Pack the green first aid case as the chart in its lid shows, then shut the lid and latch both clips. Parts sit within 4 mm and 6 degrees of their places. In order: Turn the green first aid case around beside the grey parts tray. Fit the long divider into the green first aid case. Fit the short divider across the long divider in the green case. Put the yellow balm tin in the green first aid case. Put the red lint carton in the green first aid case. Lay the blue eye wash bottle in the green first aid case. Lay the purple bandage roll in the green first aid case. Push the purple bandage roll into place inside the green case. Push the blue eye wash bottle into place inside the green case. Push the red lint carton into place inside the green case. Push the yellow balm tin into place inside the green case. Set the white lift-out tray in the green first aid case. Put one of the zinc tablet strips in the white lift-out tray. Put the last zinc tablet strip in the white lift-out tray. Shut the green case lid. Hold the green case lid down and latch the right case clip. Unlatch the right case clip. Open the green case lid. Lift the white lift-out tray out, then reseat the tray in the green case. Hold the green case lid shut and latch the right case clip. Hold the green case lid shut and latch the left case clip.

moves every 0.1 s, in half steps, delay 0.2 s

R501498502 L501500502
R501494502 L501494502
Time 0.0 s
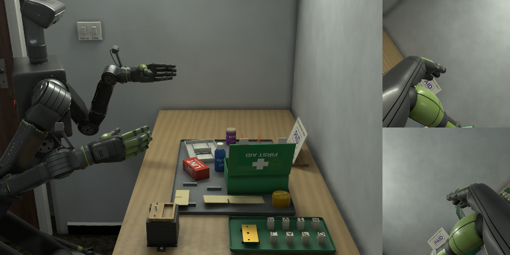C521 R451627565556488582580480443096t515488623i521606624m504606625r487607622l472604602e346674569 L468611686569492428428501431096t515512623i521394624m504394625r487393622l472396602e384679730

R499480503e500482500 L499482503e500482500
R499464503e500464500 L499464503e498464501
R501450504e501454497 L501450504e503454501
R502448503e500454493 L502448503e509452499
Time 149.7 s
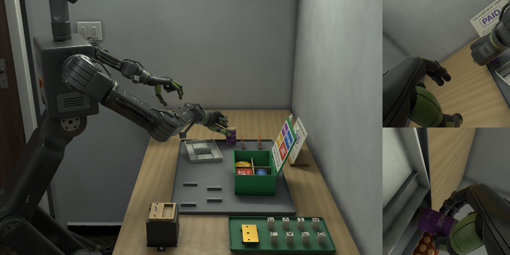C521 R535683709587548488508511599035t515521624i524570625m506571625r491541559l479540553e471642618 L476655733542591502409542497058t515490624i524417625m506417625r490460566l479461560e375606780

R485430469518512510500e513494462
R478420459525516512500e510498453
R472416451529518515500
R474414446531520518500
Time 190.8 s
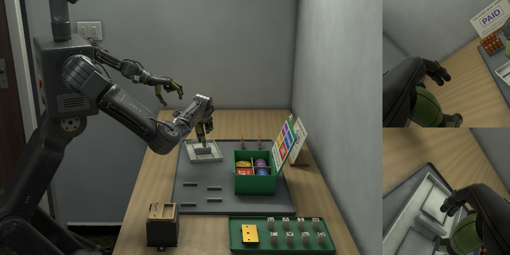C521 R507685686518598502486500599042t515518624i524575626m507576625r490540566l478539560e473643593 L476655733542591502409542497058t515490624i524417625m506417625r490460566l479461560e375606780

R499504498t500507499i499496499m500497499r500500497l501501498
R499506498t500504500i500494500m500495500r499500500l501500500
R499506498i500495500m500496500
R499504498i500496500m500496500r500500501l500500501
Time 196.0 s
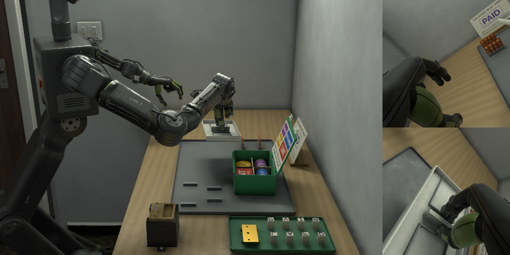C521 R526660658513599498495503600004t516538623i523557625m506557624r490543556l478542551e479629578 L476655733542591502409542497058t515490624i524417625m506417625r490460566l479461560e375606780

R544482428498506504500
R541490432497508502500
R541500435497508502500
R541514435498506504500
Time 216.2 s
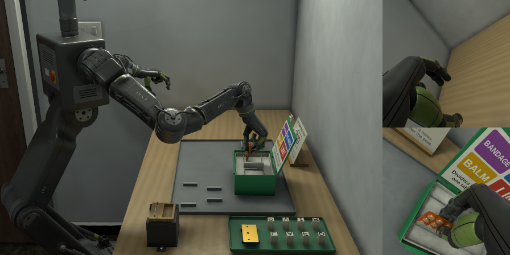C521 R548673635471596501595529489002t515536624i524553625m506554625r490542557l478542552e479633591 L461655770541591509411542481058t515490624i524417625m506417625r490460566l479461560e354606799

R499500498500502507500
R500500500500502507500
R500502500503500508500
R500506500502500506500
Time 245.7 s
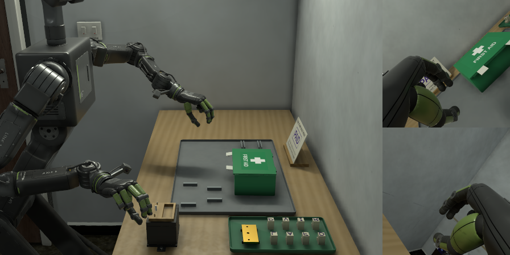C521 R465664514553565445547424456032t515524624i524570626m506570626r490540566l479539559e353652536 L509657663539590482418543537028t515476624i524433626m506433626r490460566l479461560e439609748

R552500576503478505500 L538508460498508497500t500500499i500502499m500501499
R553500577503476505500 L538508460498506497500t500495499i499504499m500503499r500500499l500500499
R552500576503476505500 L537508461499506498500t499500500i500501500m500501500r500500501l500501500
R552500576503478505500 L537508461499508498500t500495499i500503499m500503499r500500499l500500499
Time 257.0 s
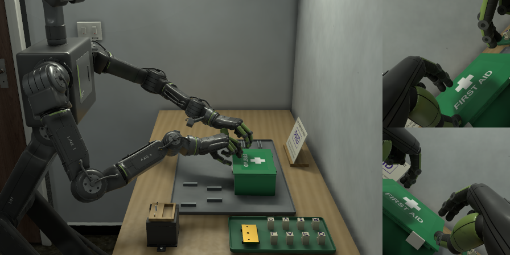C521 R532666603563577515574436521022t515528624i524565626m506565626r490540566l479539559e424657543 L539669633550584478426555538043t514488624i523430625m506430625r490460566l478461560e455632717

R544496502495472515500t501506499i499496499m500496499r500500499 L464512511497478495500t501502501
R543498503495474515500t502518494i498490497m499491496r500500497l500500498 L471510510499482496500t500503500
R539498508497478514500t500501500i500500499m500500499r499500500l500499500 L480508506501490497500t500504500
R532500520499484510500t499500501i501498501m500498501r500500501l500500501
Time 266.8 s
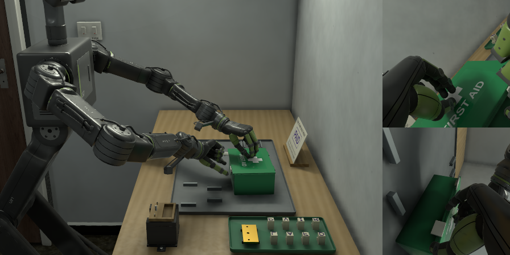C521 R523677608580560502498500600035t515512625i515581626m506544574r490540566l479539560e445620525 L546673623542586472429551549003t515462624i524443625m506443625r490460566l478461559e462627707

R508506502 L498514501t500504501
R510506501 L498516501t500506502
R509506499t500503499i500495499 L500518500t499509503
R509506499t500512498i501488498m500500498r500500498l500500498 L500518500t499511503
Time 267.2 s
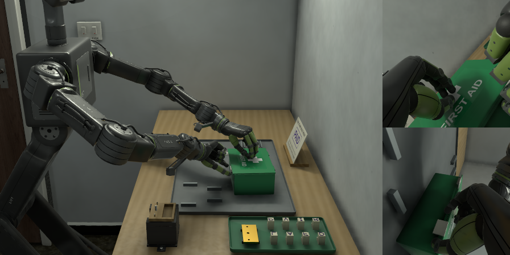C521 R524679609580560502498500600029t515516625i515577626m506544574r490540566l479539560e446620526 L546674623543586472430551549000t516457622i524443625m506443625r490460566l478461559e462628707

R508506502t500501500i500501500m500500501r499500500l501500500 L498520501t499514504
R507506500m500500501 Lt499516504
R504504499r500500501l500500501 Lt499518505
R503500501 Lt498520505
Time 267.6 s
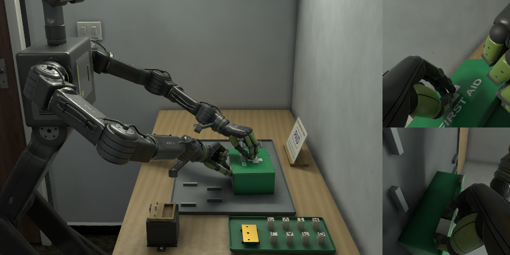C521 R526680608580560501498500600024t515520624i515574625m506543574r490540566l479539559e447621528 L546674623543586471430552549000t516455621i524443625m506443625r490460566l478461559e462629706

Lt498522505
Lt498524506
Rt499499500 Lt498526506
Lt498527505
Lt499528505
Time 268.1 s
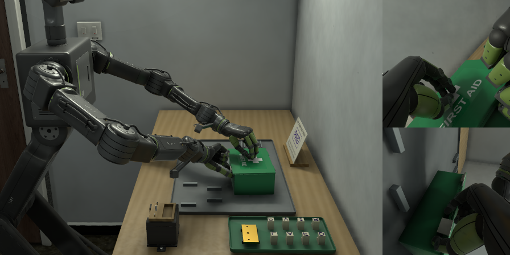C521 R527680608580560502498500600027t516518624i515576626m506544575r490540566l478539560e447621528 L546674623543586471430552549000t515456622i524443625m506443625r490460566l478461559e462629706

Lt499529504
R503500501t499498500 Lt499530504
Lt499531504
Lt499532504
Lt499532505
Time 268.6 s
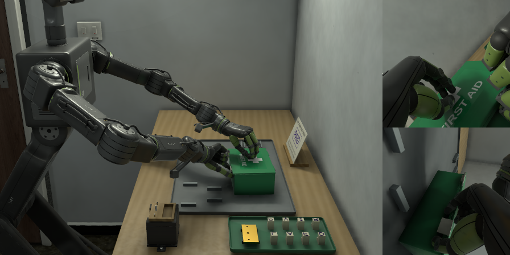C521 R527681608580560502498500600027t516518624i515576625m506544575r490540566l478539560e447621528 L547674622543585471430552549001t515459622i524443625m506443625r490460566l478461559e462628706

Rt498498500 Lt499533504
Rt500507499i501492499m500500499 Lt499534504
R500500500t501525494i502475494m500500497r500501498l501500498 Lt499534504
Rt503541486i505461485r500500497 Lt500534504
R498502501t504541482i506463482m500500497l501500497
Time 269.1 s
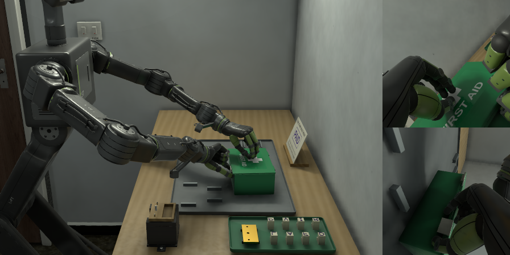C521 R527681608580560501498500600016t516524623i516568624m506544573r490540566l479539559e447621528 L547673622543585471430552549003t515461623i524443625m506443625r490460566l478461559e462628706

Rt503532488i505471488m500500497r500500497l501500497
Rt501519493i502482493m500500497r500500497 Lt500534502
R504498502t501511497i502490497m500500497r500500497l500500498
Rt500504499i501497499m500500497r500500497l500500498 Lt501533502
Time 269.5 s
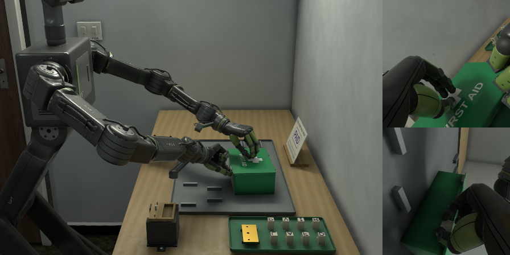C521 R526681608580560502498500600004t516533622i516560623m506544569r490540562l479539556e447621528 L547673622544585471430552549003t515461624i524443625m506443625r490460566l478461559e462628706

Rt500501500i500501500m500500497l500500498
Rt499507498i500494498m500500497r500501498l500501498
Rt501517494i502485494
Rt502521491i503481492m500501498r499501498l500501499
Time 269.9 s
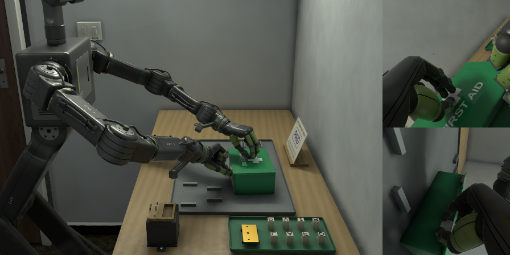C521 R526681608580560502498500600004t516533622i516560623m506544565r491540559l479540553e447621528 L547673622543585471430552549003t515461623i524443625m506443625r490460566l478461559e462628706

Rm500501498r499501498l500501499
Lt501533504
Ri502481492r500501499l500501499
Rr500501499l500501499
R501500502 Lt502533504
R498500501
R496500501
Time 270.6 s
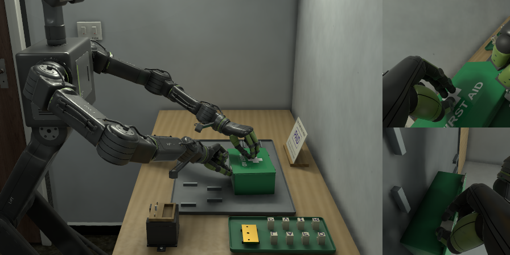C521 R526681608580560502498500600004t516533622i516560623m506545563r490542556l478542551e447621528 L547673622544585471430552549003t515461623i524443625m506443625r490460566l478461559e462628706

R494498502
R489498502t501514495i502488495m500501499r500501499l500500499
R487498502t501509497i502492497
R487496502t501512496i502489496 Lt500531504
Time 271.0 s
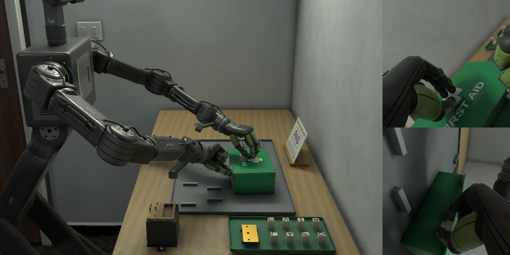C521 R525681608580560502498500600004t516533622i516560623m507545563r490542556l478542551e446622527 L547673622543585471430552549004t517462623i524443625m506443625r490460566l478461559e462628706

R487496502t501515495i502486495
R489496502t501513496i502488496
R494494502t500504499i501495499 Lt498530503
R494494502t500505498i501494498
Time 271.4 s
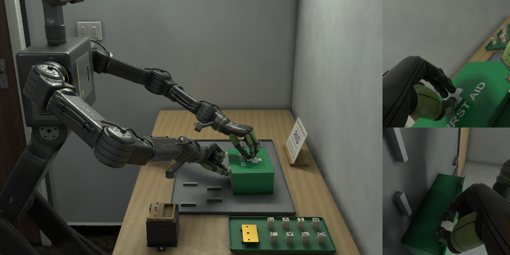C521 R523681608580560501498500600004t516534622i516560623m507546562r490543555l478542550e445622526 L547673622543585471430552549004t517462624i524443625m506443625r490460566l478461559e462628706

R491492501t500509497i501492497
R491494501t500507498i501493498 Lt498530503
R496496501t500506498i501495498 Lt497530503
Rt500505499i500496499
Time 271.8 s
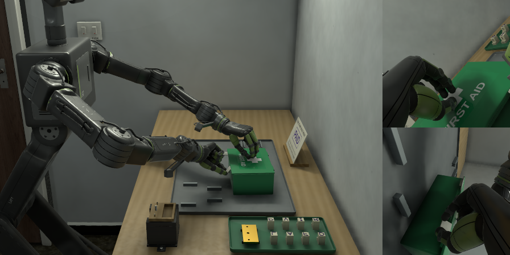C521 R522679608580560502498500600005t516533623i517560624m507546562r490543555l478542550e444622526 L547673622543585471430552549004t517462624i524443625m506443625r490460566l478461559e462628706

hold
Lt497529503
hold
hold
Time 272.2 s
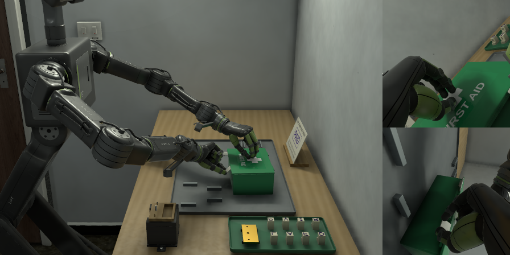C521 R522679608580560502498500600005t516533623i516561624m507546562r490543555l478542550e444622525 L547673622543585471430552549004t516462624i524443625m506443625r490460566l478461559e462628706

Lt497529503
Re493514500
Re484530501
Re479536502 Lt496529503
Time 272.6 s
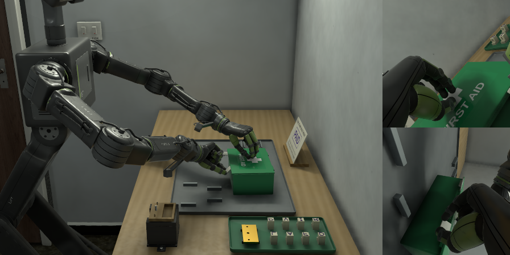C521 R522679608580560502498500600005t516533623i516561624m507546562r490543555l478542550e444623526 L547673622543585471430552549004t516462623i524443625m506443625r490460566l478461559e462628706

Re479538504
Re477540505
Re475542509
Re473546513
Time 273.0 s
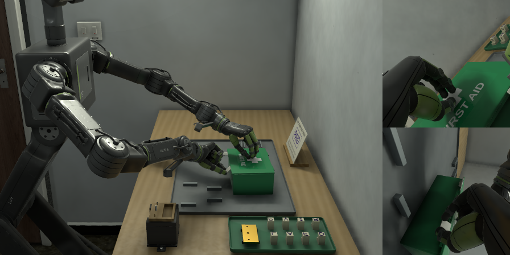C521 R522679608580560502499499600005t516533623i516561624m507546562r490543555l478542550e439631526 L546673622543585471430552549004t515462623i524443625m506443625r490460566l478461559e462628706

R498500501e472548516
Re470550520
Re470552527
Rt500507497i501493497e469554533
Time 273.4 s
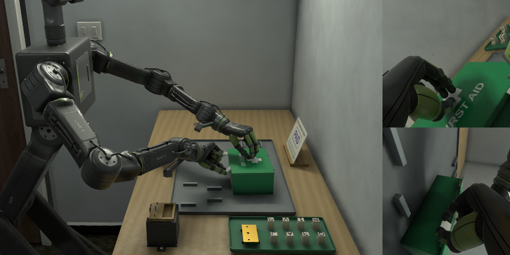C521 R522679608580560501499499600005t516533623i516561624m507546562r490543555l478542550e433641529 L546673622543585471430552549004t515462623i524443625m506443625r490460566l478461559e462628706

R498500501497500499500t500504498i501496498e478538524
Rt500508497i501493497e492514510
Rt501507499i501494499
Rt500505499m500499501r500500501l501500501
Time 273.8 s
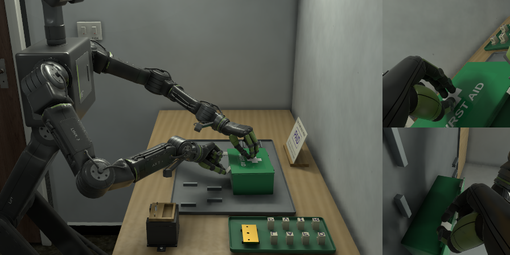C521 R522679608580560501499500600000t516538621i517556622m507546562r490543555l478542550e429649534 L546673622543585471430552549004t515462623i524443625m506443625r490460566l478461559e462628706

Rt499494504i498507504m500498512r500497511l501497509
Rt499495504i498506504
Rt499496503i499504503 Lt497529504
Rt500501501m500500502r500500502l500500502
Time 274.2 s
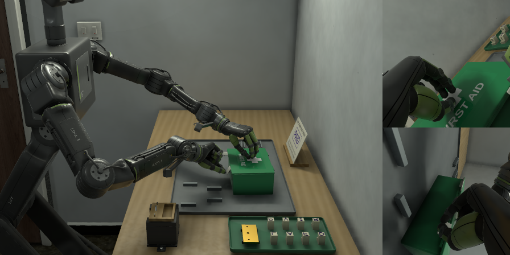C521 R522679608580560501499500600000t515536624i516559625m507543571r490540564l479539557e429648534 L546673622543585471430552549004t515462623i524443625m506443625r490460566l478461559e462628706

Rt500485500i499513500m500500501l500500501
Rt500481500i499517500
Lt498529502
hold
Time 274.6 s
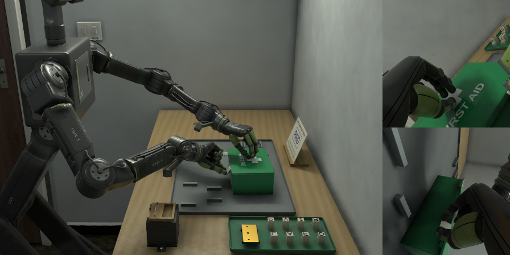C521 R522679608580560501499500600015t515526625i515569626m507543574r490540566l478539560e429648534 L546673622543585471430552549004t515462625i524443625m506443625r490460566l478461559e462628706

hold
hold
hold
Lt497529503
hold
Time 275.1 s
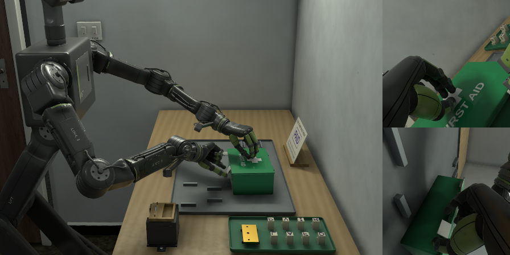C521 R522679608580560501499500600028t515517624i515576626m507543574r490540566l478539560e429648534 L546673622543585471430552549004t516462623i524443625m506443625r490460566l478461559e462628706

hold
hold
R498498501
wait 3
R503500501t500503500i500497500
R508500502t501510499i501490499m500500499r500500499l501500499
R511500502t500502500i500498500m499500500r500500501l501500500
R513502501503500501500t500501500
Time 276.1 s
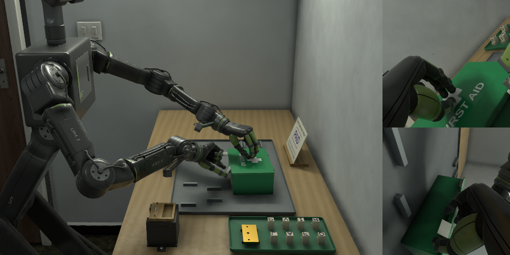C521 R522679608580560501499500600023t515520624i515573626m507543574r490540566l479539560e429648534 L546673622543585471430552549004t516462623i524443625m506443625r490460566l478461559e462628706

R513502501r500500501
R510502501t500499500i500501500
hold
hold
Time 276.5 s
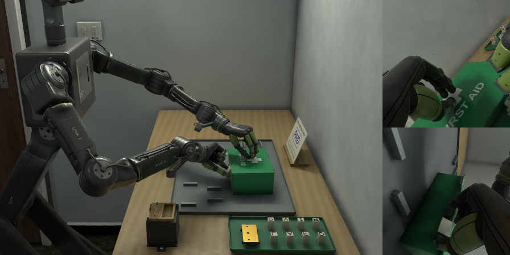C521 R525680609580560501499499600023t515521624i515574626m506543574r490540566l479539560e431648535 L546673622543585471430552549004t516462623i524443625m506443625r490460566l478461559e462628706

R500498500
hold
Rt500505500i500494500 Lt496529503
hold
Rt500505500i500494500
Rt500504500i500494500
Rt500504500i500494500 Lt497528504
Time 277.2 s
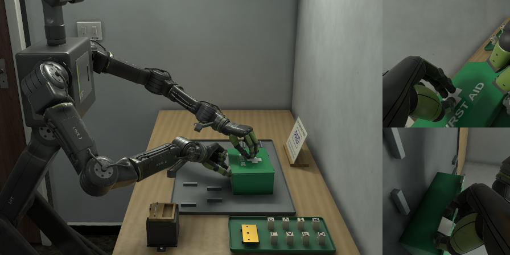C521 R525680609580560502499499600017t515524624i516569626m506543574r490540566l479539560e431647535 L546673622543585471430552549004t515462623i524443625m506443625r490460566l478461559e462628706

Rt500499500i500494500
Rt500504499i500494498r500500499 Lt497527504
Rt500511497i501489496m501500497r500500497l500500498
Rt501518495i502484494l500500497
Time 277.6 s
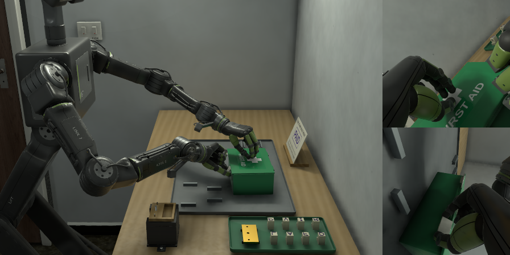C521 R525680609580560502499499600014t515525625i515565626m506543574r490540566l479539560e431648535 L546673622543585471430552549004t515462624i524443625m506443625r490460566l478461559e462628706

Rt501518495i502484495m500500497r500500497
Ri503485495m500500497r500500497l501500497
Rt500507498i501495499m500500497r500500497
Rt499500500i499502501m500500497r500500497l501501498
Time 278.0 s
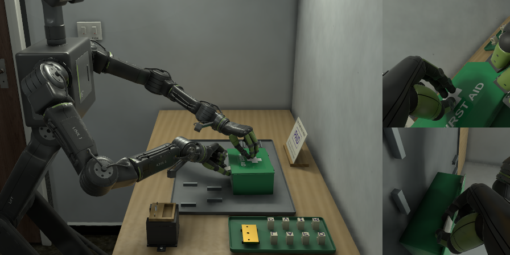C521 R525680608580560501499499600000t516536622i517553622m506543571r490540563l479539557e431648535 L546673622543585471430552549004t515462624i524443625m506443625r490460566l478461559e462628706

Rt499501500i499501501m500500497r500500497l500500498
Rt500504499i500498499m500500497l500500498
Rt500507498i501496498m500500497r500501497l500500498 L497528507
Rt500506498i501498499m500500497l500501498 L497522507505498504500t498528503
Rt499502500i499502501m500500497 L497514507
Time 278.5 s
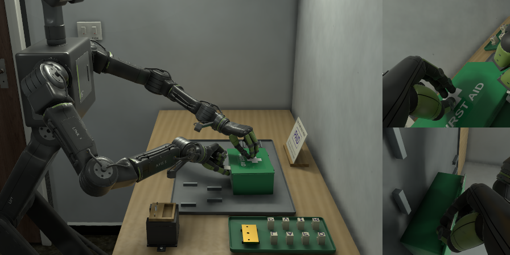C521 R525680608580560501499499600000t517536622i517551622m507544566r491540559l479539553e431648535 L546673622543585471430552549004t515462624i524443625m506443625r490460566l478461559e462628706

Rt499503500i499500501m500501498r499501499l500501499 L497502507505500504500
Rt499505499i500498500l500501499 L493490507
Rt500507498i501496499m500501499r499501499 L494480509t498522502
Rt500508497i501494498r500501499l500501499 L494470513t499515501
